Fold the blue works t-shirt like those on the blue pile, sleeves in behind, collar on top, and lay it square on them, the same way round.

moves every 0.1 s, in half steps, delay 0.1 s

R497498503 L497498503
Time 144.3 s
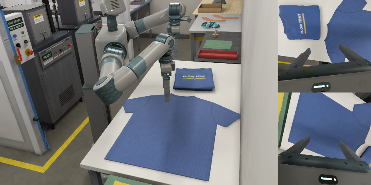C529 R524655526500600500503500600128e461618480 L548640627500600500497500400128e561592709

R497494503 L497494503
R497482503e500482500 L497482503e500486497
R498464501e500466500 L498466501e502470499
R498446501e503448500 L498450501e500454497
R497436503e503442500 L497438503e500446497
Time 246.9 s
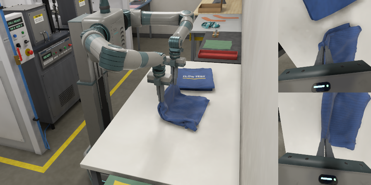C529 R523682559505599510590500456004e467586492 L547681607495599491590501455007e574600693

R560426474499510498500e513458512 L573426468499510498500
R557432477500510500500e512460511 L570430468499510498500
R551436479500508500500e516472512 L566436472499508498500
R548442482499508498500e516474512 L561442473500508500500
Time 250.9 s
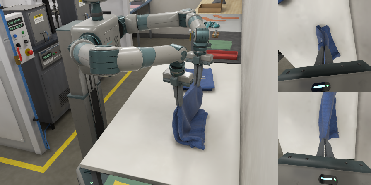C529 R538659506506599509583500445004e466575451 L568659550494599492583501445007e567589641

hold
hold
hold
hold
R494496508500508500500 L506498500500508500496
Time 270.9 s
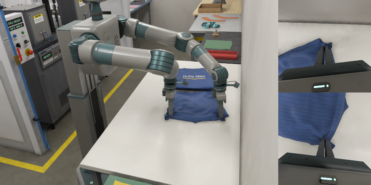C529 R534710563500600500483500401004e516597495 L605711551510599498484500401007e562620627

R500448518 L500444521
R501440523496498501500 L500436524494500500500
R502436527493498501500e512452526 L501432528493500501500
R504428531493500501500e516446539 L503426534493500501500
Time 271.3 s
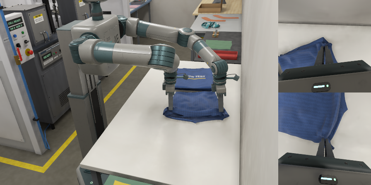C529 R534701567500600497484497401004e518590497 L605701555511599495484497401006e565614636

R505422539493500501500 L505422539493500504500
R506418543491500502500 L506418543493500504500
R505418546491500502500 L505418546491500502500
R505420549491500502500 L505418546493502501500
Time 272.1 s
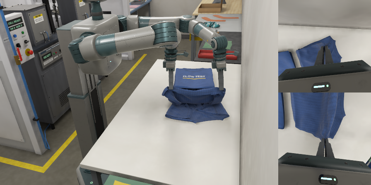C529 R537674582498599488484488402004e522572514 L608674571509599486484488402006e569601659

R503450537496500501500 L505448539496500501500
R503454534496500501500e503472540 L503454534496500501500
R502462530 L502460530496500501500
R501474520497500500500 L501474520
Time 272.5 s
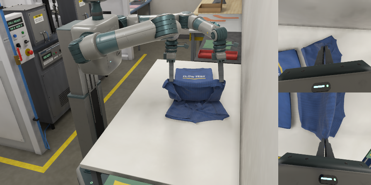C529 R538666588497599486484485402004e522566522 L609666577508598483483485403006e569597667

hold
L497496500
R497498497
hold
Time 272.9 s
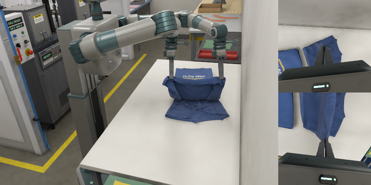C529 R538665590497599485484485403004e522565523 L609665578508598483483485403006e569596668

hold
hold
hold
R496498498 L496498498
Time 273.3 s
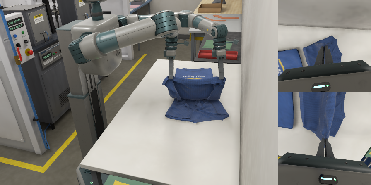C529 R538665590497599485484485403004e523565523 L609665579508598483483485403006e569596668

hold
hold
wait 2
B500502500
B499509500
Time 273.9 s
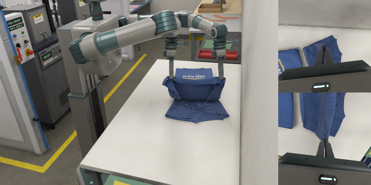C529 R538664590497599485484485403004e523565523 L609665578508598483483485403006e569596668

B497519500
B495530500
B493539501
R499498508497498500500 B492547501
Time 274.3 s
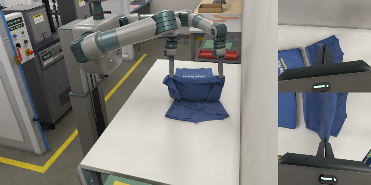C529 R539664598497599486484485402004e525565535 L610665587508598484483485403006e571596680

B491554501
B491560501
B490564501
B489566501
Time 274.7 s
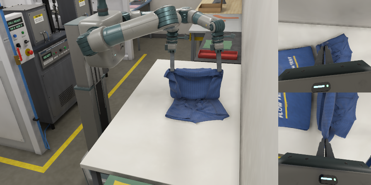C529 R544664623497599485485485402004e529565560 L615665611508598483484485402006e575596705

B489567501
B489567501
B489565501
B490560501
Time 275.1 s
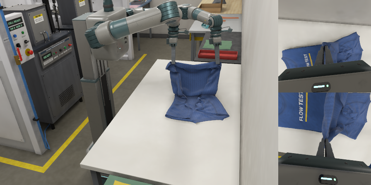C529 R549664652497599485485484402004e534565589 L620665641508598483484484403006e580596733

B491555501
B493548500
B494540500
B495531501
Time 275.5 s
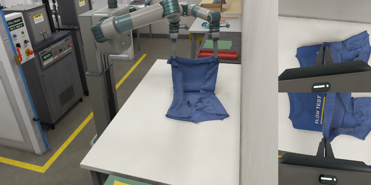C529 R553664674497599484485484402004e538565609 L623665663508598483484484403006e584596754

B496521501
R495498497 B498511500
hold
hold
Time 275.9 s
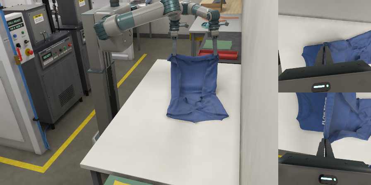C529 R554665682497599484485484402004e539565615 L625665671508598483484484402006e584596760

hold
hold
R498498504500500500500
hold
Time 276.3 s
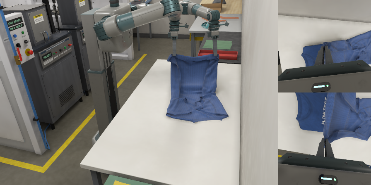C529 R554665681497599485485485402004e539565615 L625665671508598483484485402006e584596760

hold
hold
hold
hold
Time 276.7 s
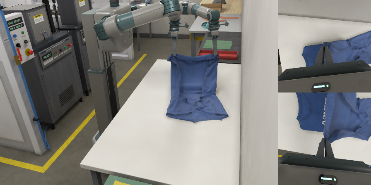C529 R554665682497599485485485402004e539565615 L625665671508598483484485402006e584596760

hold
hold
hold
R498510510500500500509 L497508508
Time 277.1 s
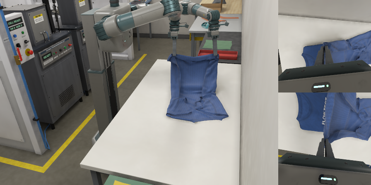C529 R554665682497599485485485402004e539565615 L625665671508598483484485402006e584596760

R499522520497500500507 L499520520497500500497
R501534531 L499532530
R503538537496500498490 L502538536496500501500
R503544543497500500500 L502542538496500501500
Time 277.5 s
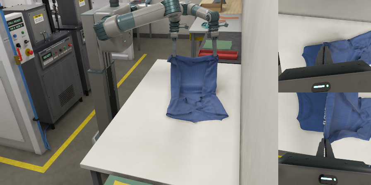C529 R554669685497599484485483403004e541569621 L625669674508598482484483403005e584599765

R504550544496500501500 L503550543496500501500
R502558548494500500500 L503556546496500501500
R504564550494500500500 L505562549494500500500
R505568551496500498500 L504566550494500500500
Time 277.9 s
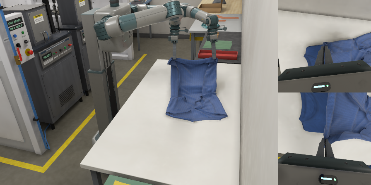C529 R555680694496598480485480403004e544577633 L626680683507597479484480403005e582605773

R505568551497500500500 L504566550
R504564547497500500500 L505564546496500501500
R503562543497500500500e507584544 L504562541
R503556537e505594530 L503556537497500500500e495526515
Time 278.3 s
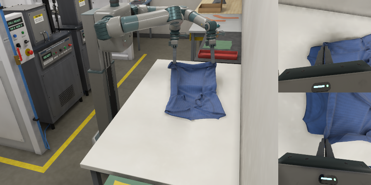C529 R556690702496597478485478404004e546588643 L627690691507597476485478404005e580612780

R504552531499500498500e501596523 L502552533497500500500e490526519
R502544527499500498500e498574523 L504544529
R501538523e497564524 L503538524497500500500
R500526516499500498500e497544521 L502524517
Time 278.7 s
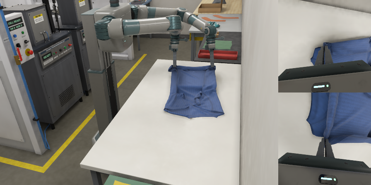C529 R557699708496597477484476404004e546602647 L628700696506597475485476404005e578616783

Re498526507
hold
hold
hold
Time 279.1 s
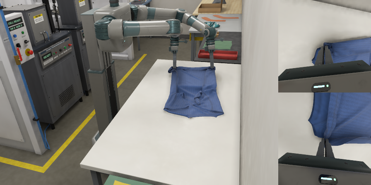C529 R557702709496597476484476404004e545605648 L628701697507596473484475405005e578617784

hold
L497498500500500500500
hold
hold
hold
